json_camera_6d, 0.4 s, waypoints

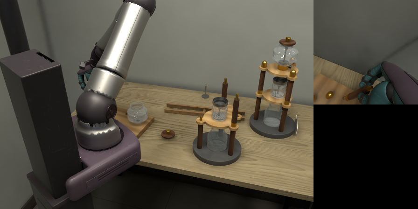R -309 -70 1434, 3 85 52, -83 -27 48, 11, tips 15 32 124, 24 56 125, 6 60 125, -10 41 57, -22 41 51. Base. Camera 848, -3 -85 -52
{"arm": {"position": [-0.309, -0.070, 1.434], "rotation": [-0.550, 0.450, -0.704, -0.835, -0.267, 0.482], "gripper": 0.011, "thumb": [0.015, 0.032, 0.124], "index": [0.024, 0.056, 0.125], "middle": [0.006, 0.060, 0.125], "ring": [-0.010, 0.041, 0.057], "little": [-0.022, 0.041, 0.051]}, "base": [0.000, 0.000, 0.000]}

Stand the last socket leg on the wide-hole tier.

{"arm": {"position": [-0.195, -0.098, 1.344], "rotation": [-0.620, 0.425, -0.659, -0.784, -0.307, 0.540], "gripper": 0.000, "thumb": [0.017, 0.047, 0.119], "index": [0.023, 0.049, 0.122], "middle": [0.006, 0.051, 0.121], "ring": [-0.010, 0.042, 0.056], "little": [-0.022, 0.041, 0.051]}, "base": [0.000, 0.000, 0.000]}
